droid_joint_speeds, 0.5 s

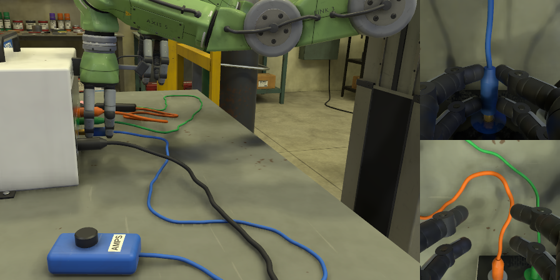R joints -4 -25 89 57 111 158 23, 477 -174 136, 7 0 -100, -2 100 0, 39, tips 18 -28 146, 18 27 146, -18 28 147, -18 -28 146. L joints -22 26 39 41 132 129 64, 604 -3 64, 6 0 -100, 1 100 0, 8, tips 19 11 146, 18 -13 146, -18 -14 147, -18 13 146. Torso joints 750. Base. Camera 607 765 293, -27 -91 -31, -96 28 3

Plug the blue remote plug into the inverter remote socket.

[0.00, 0.02, -0.01, -0.01, 0.00, 0.00, 0.00, 0.69, 0.000, 0.000, 0.000, 0.000, 0.000, 0.000, 0.000, 0.000, 0.000, 0.000, 0.000, 0.000, 0.02, 0.14, -0.12, -0.07, 0.05, -0.08, 0.04, 1.00, 0.001, -0.014, -0.011, 0.000, 0.018, -0.017, 0.000, 0.018, -0.017, 0.000, -0.018, -0.017, 0.000, 0.000, 0.000, 0.000]
